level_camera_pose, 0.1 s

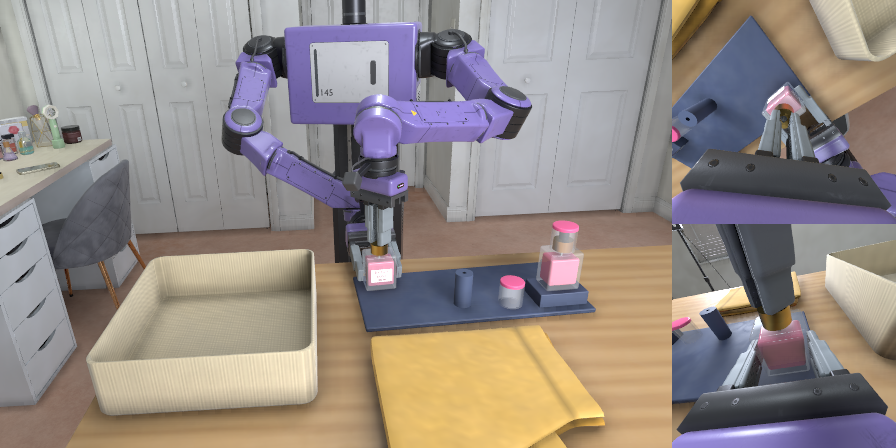R 65 451 836, 11 25 -96, -99 0 -12, 62. L 65 379 834, 0 100 0, -71 0 70, 14. Camera 491, -1 39 92, 100 4 0
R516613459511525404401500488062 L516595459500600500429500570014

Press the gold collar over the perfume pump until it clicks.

R516613459511526404401500488052 L516594458500600500429500570014
